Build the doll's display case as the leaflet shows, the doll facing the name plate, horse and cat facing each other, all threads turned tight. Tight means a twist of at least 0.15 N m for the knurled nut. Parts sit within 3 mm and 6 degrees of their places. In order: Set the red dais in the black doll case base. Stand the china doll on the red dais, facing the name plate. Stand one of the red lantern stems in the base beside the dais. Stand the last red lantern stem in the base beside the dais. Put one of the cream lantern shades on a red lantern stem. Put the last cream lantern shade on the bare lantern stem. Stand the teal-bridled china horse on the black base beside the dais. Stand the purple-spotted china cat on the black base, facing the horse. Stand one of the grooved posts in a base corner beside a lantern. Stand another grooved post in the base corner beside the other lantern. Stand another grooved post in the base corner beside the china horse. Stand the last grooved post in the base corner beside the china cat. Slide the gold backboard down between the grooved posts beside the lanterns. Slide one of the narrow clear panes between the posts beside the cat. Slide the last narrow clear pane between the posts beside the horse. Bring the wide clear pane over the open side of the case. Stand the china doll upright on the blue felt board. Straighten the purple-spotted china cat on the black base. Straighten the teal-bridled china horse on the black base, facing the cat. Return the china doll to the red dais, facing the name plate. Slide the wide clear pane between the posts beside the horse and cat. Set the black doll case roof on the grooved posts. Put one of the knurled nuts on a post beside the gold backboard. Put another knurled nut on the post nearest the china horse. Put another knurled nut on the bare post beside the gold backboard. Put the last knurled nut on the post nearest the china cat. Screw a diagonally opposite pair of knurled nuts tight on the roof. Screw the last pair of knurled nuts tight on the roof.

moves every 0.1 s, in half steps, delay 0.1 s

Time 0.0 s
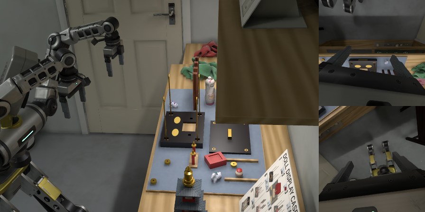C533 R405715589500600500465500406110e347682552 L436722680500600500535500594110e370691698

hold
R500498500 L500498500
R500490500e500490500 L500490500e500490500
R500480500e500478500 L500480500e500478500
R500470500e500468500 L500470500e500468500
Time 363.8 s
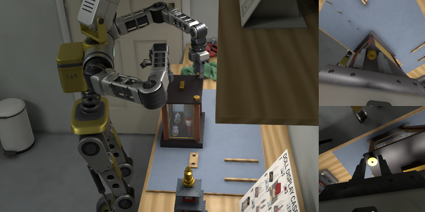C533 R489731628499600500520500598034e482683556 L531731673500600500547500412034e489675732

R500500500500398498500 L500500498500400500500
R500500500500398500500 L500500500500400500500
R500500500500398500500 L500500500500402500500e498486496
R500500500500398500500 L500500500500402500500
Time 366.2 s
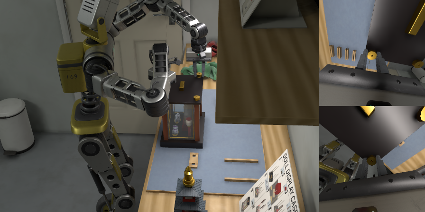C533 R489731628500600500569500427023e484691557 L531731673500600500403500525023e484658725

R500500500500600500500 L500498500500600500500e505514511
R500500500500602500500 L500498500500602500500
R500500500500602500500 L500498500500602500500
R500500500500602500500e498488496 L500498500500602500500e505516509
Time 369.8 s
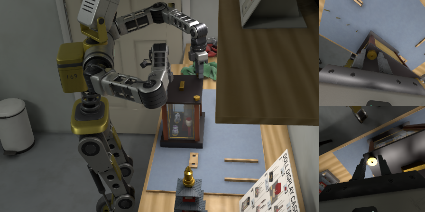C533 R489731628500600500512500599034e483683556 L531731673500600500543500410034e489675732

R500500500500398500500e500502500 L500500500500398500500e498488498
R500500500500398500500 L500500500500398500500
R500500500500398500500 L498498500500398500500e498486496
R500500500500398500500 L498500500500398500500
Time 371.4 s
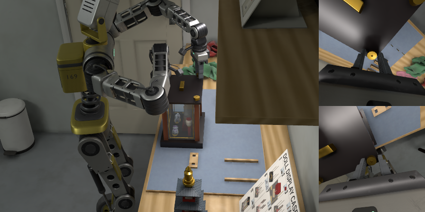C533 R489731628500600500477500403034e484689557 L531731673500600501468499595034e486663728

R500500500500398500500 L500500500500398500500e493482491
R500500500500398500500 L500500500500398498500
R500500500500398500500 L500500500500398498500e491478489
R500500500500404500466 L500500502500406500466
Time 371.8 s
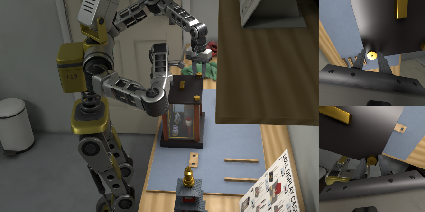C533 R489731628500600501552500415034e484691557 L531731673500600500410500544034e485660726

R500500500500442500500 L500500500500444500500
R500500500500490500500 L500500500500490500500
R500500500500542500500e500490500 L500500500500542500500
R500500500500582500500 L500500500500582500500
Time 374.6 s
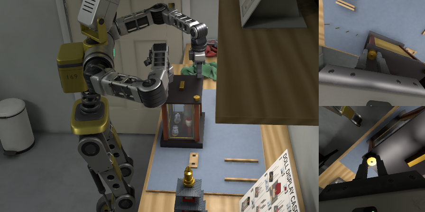C533 R489732628500600500562500578023e482681556 L531731673500600500489500401025e489676732

R498498498500560502500 L500498500500558500500
L500498500500520500500
hold
hold
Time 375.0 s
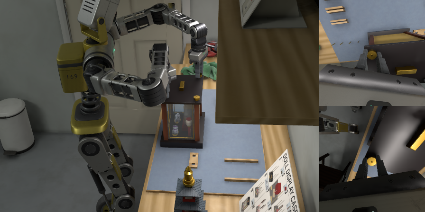C533 R489732628500600500586500551023e482680556 L531731673500600500455500411025e489676732

R498498498500498500511 L500498500500500500510
R498498498500490500500 L500498500500492500500
R500498498500454500500 L500500500500454500500
R500500500500418500500 L500500500500416500500
R500502502500402500500 L500500500500402500500e498492500
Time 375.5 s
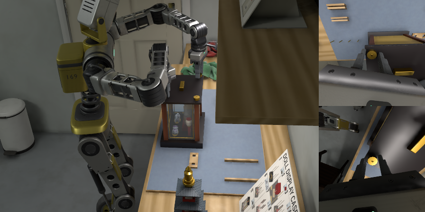C533 R489731628500600500577500563034e482681556 L531731673500600500469500405035e489676732

R500500502500398500500 L500500500500400500500
R500500500500398500500 L498500498500398500500e498490498
R500500500500398500500 L500502498500398500500
R502500500500398498500 L500500500500398500500e498486496
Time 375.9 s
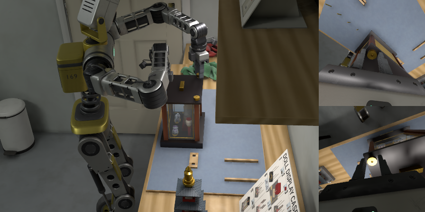C533 R489731628499600500512500599034e483683556 L531731673500600500543500410035e489675732

R502500500500398498500 L500500500500398500500
R500500500500398500500e500502498 L500500500500398500500
R500500500500398500500 L500500500500398500500
R500500500500398500500 L500498500500398500500e498486496
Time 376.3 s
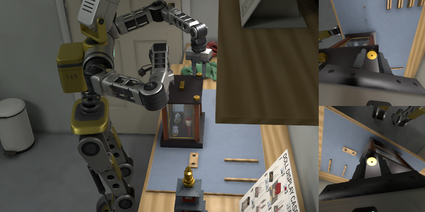C533 R489731628500600500439500579034e483684556 L531731673500600500594500466035e489672731

R500500500500398500500 L500500500500398500500
R500500500500398500500 L500500500500398500500e496486497
R500500500500398500500 L500500500500398500500
R500500500500398500500 L500500500500398500500e496484497
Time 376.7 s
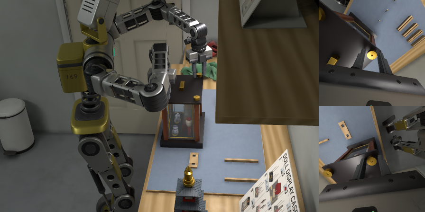C533 R489731628500600500400500503034e483687557 L531731673500600501586500551035e488669730

R500500500500398500500 L500500500500398500500
R500500500500398500500 L500500500500398500500
R500500500500398500500 L500500500500398500500e495484493
R500500500500398500500e500502500 L500500500500398500500
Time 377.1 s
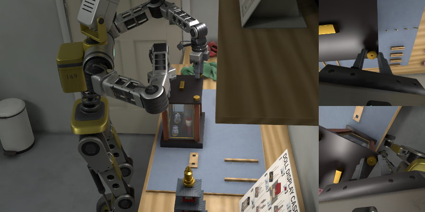C533 R489731628500600500420500439034e484688557 L531731673500600501535499594035e487667729

R500500500500398500500 L500500500500398498500
R500500500500398500500 L500500500500398498500e493482495
R500500500500398500500 L500498500498398500500
R500500500500398500500 L500500500498398500500
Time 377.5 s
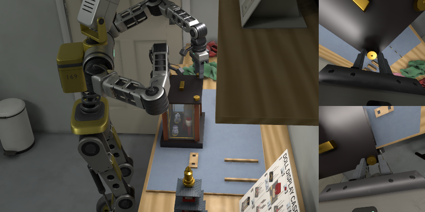C533 R489731628500600500486500401034e484690557 L531731673500600501458500591035e486663728

R500500500500398500500 L500500500500400500500e492480487
R500500500500398500500 L500500500500400500500
R500500498500406500466e500500500 L500500500500406500465
R500500500500442500500 L500500500500442500500
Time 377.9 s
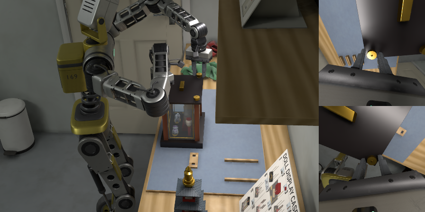C533 R489731628500600500560500420034e484692557 L531731673500600500407500536035e485659726

R500500500500488500500 L500498500500488500500
R500500500500542500500 L500498500500542500500
R500500500500584500500 L500498500500582500500e505512509
R500500500500600500500 L500498500500600500500
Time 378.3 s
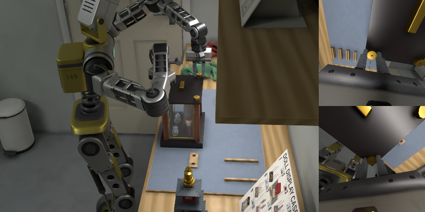C533 R489731628500600500562500421025e484691557 L531731673500600500406500533024e485659726

R500500500500602500500 L500498500500602500500
R500500500500602500500 L500498500500602500500e507516507
R500500500500602500500 L500498500500602500500
R500500500500602500500 L500498500500602500500
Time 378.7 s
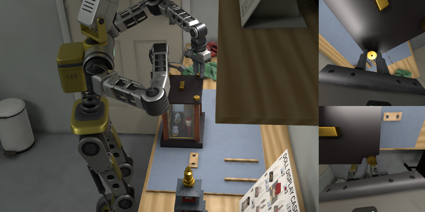C533 R489731628500600500499500400025e484690557 L531731673500600500448500585024e486663728

R500500498500602500500e498488498 L500498500500602500500e505514505
R500500498500602500500 L500498500500602500500
R500500498500602502500 L500498500500602500500
R500500498500604502500 L500498500502602500500e502512504
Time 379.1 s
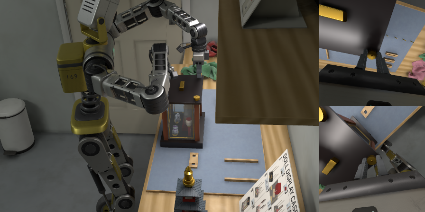C533 R489731628500600500429500430025e484688557 L531731673500600500523500597024e487666730

R500500498500604500500 L500498500502602500500
R500500498498602500500e498486498 L500498500500602500500e502510504
R499500496498602500500 L500498500500602500500
R498500496500602502500 L500498500500602500500
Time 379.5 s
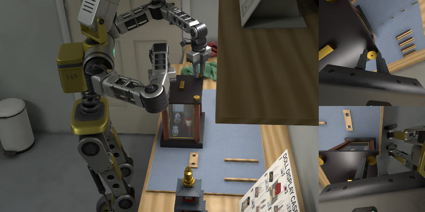C533 R489731628500600501400500501025e483687557 L531731673500600500585500553024e488669730

R498500496500602502500 L500498500500602500500e502508504
R498500496498602502500 L500498500500602500500
R498500498498602502500 L500498500500602500500
R498500498498602502500 L500498500500602500500e502508500
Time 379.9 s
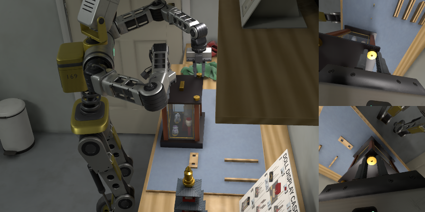C533 R490731628501600501437500577025e483685556 L531731673500600500595500469024e489673731

R496500499500602502500 L500498500500602500500
R496500499500602502500e496486497 L500498500500602500500
R496500499500602502500 L500498500500602498500
R496500499500602502500 L500498500500602498500e501508504
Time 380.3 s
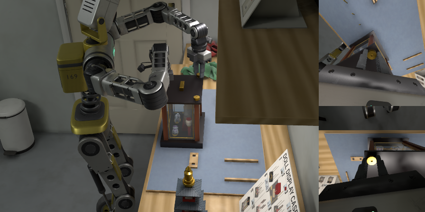C533 R490731628501600500500500600025e483683556 L531731673500600500554500416024e489675732

R496500499500602502500 L500498500500602500500
R496500501500602502500 L500498500500602500500e502502498
R496500501500596502500 L500498500500596500500
R496500501500558502500 L500498500500560500500
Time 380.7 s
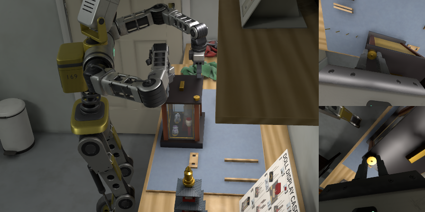C533 R490731628500600500570500571025e482681556 L531731673500600500479500402024e490676732

R498500500500520502500
hold
hold
hold
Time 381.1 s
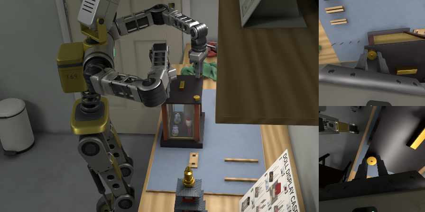C533 R490731628500600500587500550025e482681556 L531731673500600500455500411024e490677732

hold
R498500500500498500510 L500498500500500498510
R498500500500490500509 L500498500500492498500
R498500500500454500500 L498500500500454500500
R500500500500418500500 L500500500500416502500
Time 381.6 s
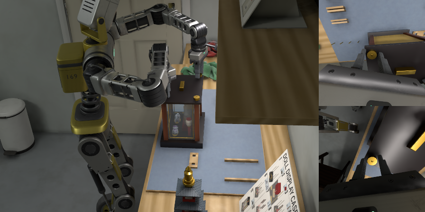C533 R489731628500600500582500557034e482681556 L531731673501600500461500408034e490677732

R500500500500402500500e500504500 L500500500500402502500e498488498
R500500500500398500500 L500500500500400500500
R500498500500398500500 L498500500500398500500
R500500500500398500500 L500502500500398500500e498490498
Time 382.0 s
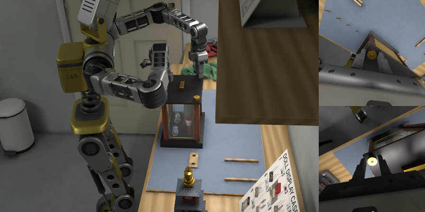C533 R489731628500600500522500598034e482682556 L531731673500600500534500406034e489675732

R502500500500398500500 L500500500500398500500
R500500500500398500500 L500498498500398500500
R500500500500398500500e500504500 L500500500500398500500e498486496
R500500500500396500500 L500500500500398500500
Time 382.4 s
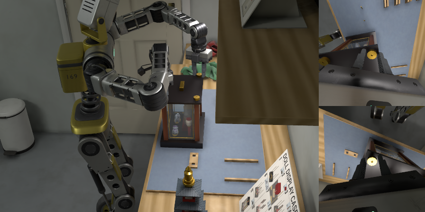C533 R489731628500600500447500585034e483685556 L531731673500600500590500457034e489674732

R500500500500398500500 L500500500500398500500
R500500500500398500500 L500500500500398500500e498486496
R500500500500398500500 L500500500500398500500
R500500500500398500500 L500500500500398500500
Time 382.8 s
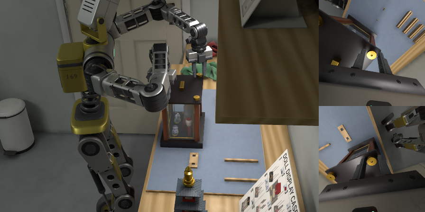C533 R489731628500600500403500523034e483686556 L531731673500600500594500533034e488671731

R500500500500398500500 L500500500500398500500e495486495
R500500500502398500500e498502500 L500500500500398500500
R500500500500398500500 L500500500500398500500
R500500500500398500500 L500498500500398500500e495484495
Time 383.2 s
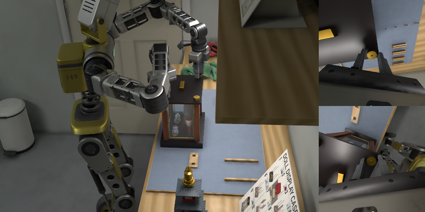C533 R489731628500600500415500448034e483688557 L531731673500600501544499590034e487667730

R500500500500398500500 L500500500500398500500
R500500500500398500500 L500500500500398500500
R500500500500396500500 L500500500500398500500e493482493
R500500500500398500500 L500500500500398500500
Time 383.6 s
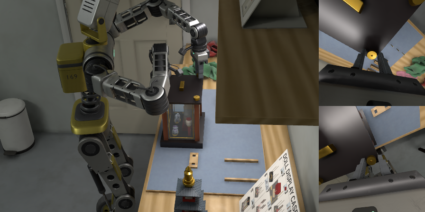C533 R489731628500600500476500403034e484690557 L531731673500600500468499595034e487665728

R500500500500398500500e500500498 L500498500500398498500
R500500500500398500500 L500500500500398498500e493480491
R500500500500398500500 L500500500500398500500
R500500500500404500466 L500500500498406500466e495482489
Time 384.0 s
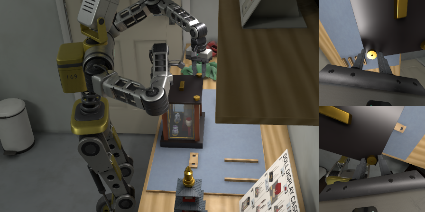C533 R489731628500600500552500414034e484690557 L531731673500600501410500544034e485660726

R500500500500442500500 L500500500500442500500
R500500502500490500500 L500500500500490500500
R500500502500544500500 L500500500500546500500
R500500502500588500500 L500500500500588500500
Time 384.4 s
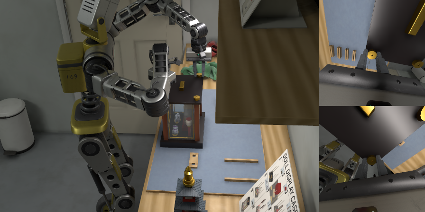C533 R489731628500600500574500432024e484691557 L531731673500600500402500518023e484658725

R500500500500606500500 L500500500500606500500e505516511
R500500500500610500500 L500500500500608500500
R500500500500610500500 L500500500500608500500
R502500500500610500500 L500500500500608500500e505516509
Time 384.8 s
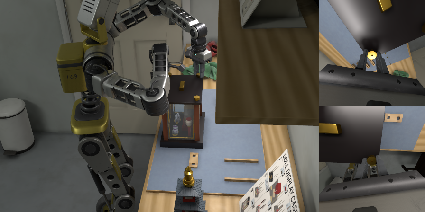C533 R489732628500600500504500400024e484690557 L531731673500600500444500583023e486662727

R502500500500610500500 L500500500500610500500
R502500498500610500500e496484499 L500500500500610502500
R502500498500610500500 L500500500500608502500e504514503
R500498498500610500500 L500500500500608500500
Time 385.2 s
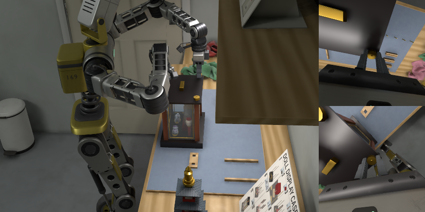C533 R489732628500600500428500430024e484688557 L531731673500600500523500597023e487667729

R499498496500610500500 L500500500500610500500
R499498496498610500500 L500500500500610500500e503514506
R499498496498608502500 L500500500500608500500
R499498496498608502500 L500500500500608500500
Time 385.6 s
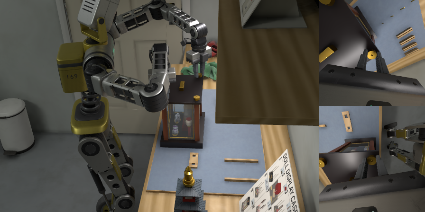C533 R489732628500600501401500516024e483686556 L531731673500600500592500539023e488670731

R498498496498610500500 L500500500500610500500e502512504
R498498496500610500500 L500500500500610500500
R498498496500610502500 L500500500500612500500e502510502
R498500500500604502500 L500500500500606500500
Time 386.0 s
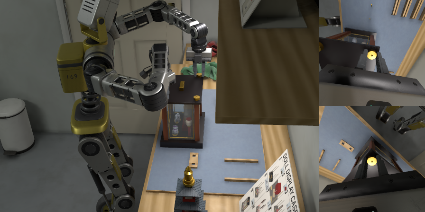C533 R489732628500600501437500577025e483685556 L531731673500600500595500470025e489673731

R500500500498566500500 L500500498500566500500
L500500498500524500500
R500500500500506500500
L500500500
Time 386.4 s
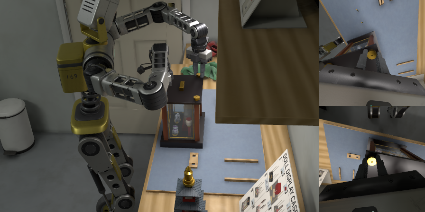C533 R489731628500600500471500596023e483684556 L531731673500600500576500435025e489674731

hold
R500500500500508500500 L500500500500506500500
R500500500500538500500 L500500500500538500500
R500500500500572500500 L500500500500570500500e500502500
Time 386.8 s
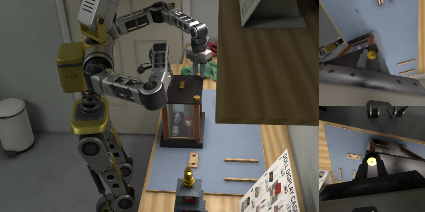C533 R489731628500600500476500597023e483684556 L531731673500600500572500431024e489674731

R502500500500588500500e498490498 L500500500500584500500
R502500500500590500500 L498500500500588500500
R500500498500590500500 L498500500500590500500
R500500498500590500500 L500500500500590500500
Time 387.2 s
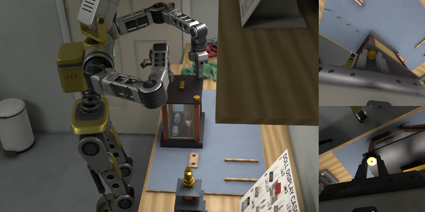C533 R489732628500600500538500593025e483682556 L531731673500600500518500402026e489675732

R500500498500588500500e498488500 L500500500500590500500e500502498
R500500498500582500500 L500500500500582500500
R498500498500552502500 L498500500500552500500
R498500500498520502500 L500500500500520500500
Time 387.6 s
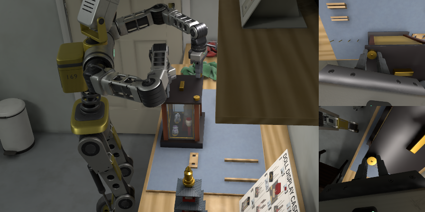C533 R489732628500600501584499554025e482681556 L531731673500600500459500409025e490677732

hold
R498500500500502500500
R498500500500500500511 L500500500500502500511
hold
